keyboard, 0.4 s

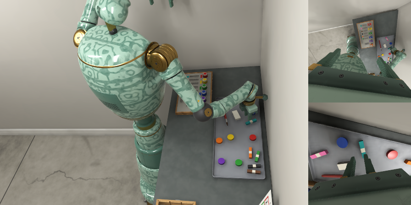R 221 1333 1043, -2 100 1, 27 1 -96, 26. L -137 752 1385, 0 100 0, 84 0 -54, 110. Base. Camera 1390, -17 72 68, 97 23 0

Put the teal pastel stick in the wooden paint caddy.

R> d12 f14 s8
